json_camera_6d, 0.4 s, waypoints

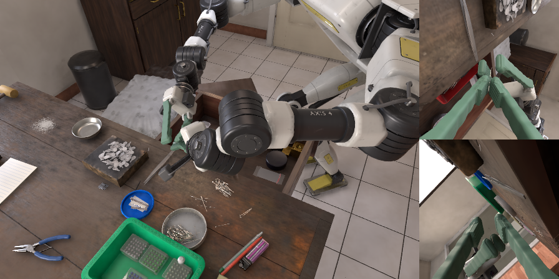R -102 7 779, -11 83 -54, 62 49 62, 20. L -69 4 748, -35 -8 93, -38 -90 -21, 1. Camera 762, -5 -69 -72
{"right": {"position": [-0.102, 0.007, 0.779], "rotation": [-0.777, 0.266, 0.570, 0.619, 0.485, 0.617], "gripper": 0.020}, "left": {"position": [-0.069, 0.004, 0.748], "rotation": [-0.859, 0.425, -0.286, -0.375, -0.902, -0.215], "gripper": 0.001}}

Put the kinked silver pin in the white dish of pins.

{"right": {"position": [-0.097, 0.007, 0.769], "rotation": [-0.739, 0.288, 0.609, 0.659, 0.497, 0.564], "gripper": 0.020}, "left": {"position": [-0.069, 0.002, 0.739], "rotation": [-0.748, 0.634, -0.197, -0.545, -0.756, -0.362], "gripper": 0.000}}
